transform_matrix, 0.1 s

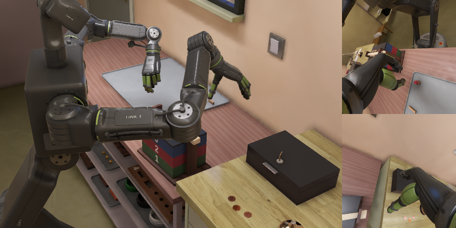R 560 -29 366, 0 0 -100, 100 0 0, 96, tips 15 -12 123, 21 106 124, 4 106 125, -13 107 122, -28 104 102. L 368 407 175, 14 -6 -99, 41 91 0, 26, tips 15 -26 125, 24 -67 125, 6 -68 126, -10 -40 66, -21 -39 60. Base. Camera 123 -1262 1108, 16 83 -54, 98 -19 0
right matrix: 0.000 1.000 -0.002 0.560 1.000 0.000 -0.002 -0.029 -0.002 -0.002 -1.000 0.366; gripper: 0.096; thumb: 0.015 -0.012 0.123; index: 0.021 0.106 0.124; middle: 0.004 0.106 0.125; ring: -0.013 0.107 0.122; little: -0.028 0.104 0.102
left matrix: -0.899 0.414 0.140 0.368 0.410 0.910 -0.064 0.407 -0.154 0.000 -0.988 0.175; gripper: 0.026; thumb: 0.015 -0.026 0.125; index: 0.024 -0.067 0.125; middle: 0.006 -0.068 0.126; ring: -0.010 -0.040 0.066; little: -0.021 -0.039 0.060
base: 0.000 0.000 0.000

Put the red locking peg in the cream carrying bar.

right matrix: 0.000 1.000 -0.001 0.560 1.000 0.000 -0.001 -0.029 -0.001 -0.001 -1.000 0.366
left matrix: -0.899 0.415 0.143 0.377 0.410 0.910 -0.062 0.409 -0.156 0.002 -0.988 0.132
base: 0.000 0.000 0.001
